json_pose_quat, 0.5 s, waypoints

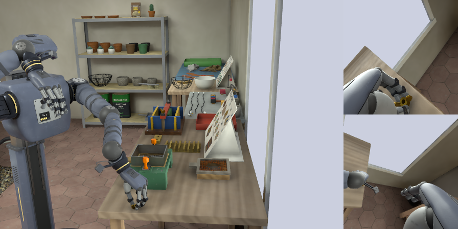R 491 -224 395, 0 0 -100, 100 0 0, 96, tips 15 -12 123, 21 106 124, 4 106 125, -13 107 122, -28 104 102. L 709 -75 15, 0 0 -100, -99 -13 0, 10, tips 14 -33 125, 24 -57 126, 6 -58 125, -10 -40 64, -21 -40 57. Base. Camera 1483 -904 704, -56 78 -29, 81 58 -2
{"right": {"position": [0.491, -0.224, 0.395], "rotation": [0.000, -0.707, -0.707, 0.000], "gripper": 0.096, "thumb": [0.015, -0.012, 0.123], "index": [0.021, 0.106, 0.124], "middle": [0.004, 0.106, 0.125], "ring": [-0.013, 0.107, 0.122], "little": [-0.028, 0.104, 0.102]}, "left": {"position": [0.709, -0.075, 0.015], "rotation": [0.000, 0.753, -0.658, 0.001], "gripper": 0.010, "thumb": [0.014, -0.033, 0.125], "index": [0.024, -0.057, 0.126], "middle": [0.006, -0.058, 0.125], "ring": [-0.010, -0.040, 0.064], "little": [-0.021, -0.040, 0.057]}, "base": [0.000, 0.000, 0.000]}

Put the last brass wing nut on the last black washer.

{"left": {"position": [0.702, -0.065, 0.069], "rotation": [0.001, 0.757, -0.653, -0.001], "gripper": 0.000, "thumb": [0.016, -0.050, 0.120], "index": [0.022, -0.048, 0.123], "middle": [0.006, -0.051, 0.122], "ring": [-0.010, -0.040, 0.059], "little": [-0.021, -0.040, 0.054]}}
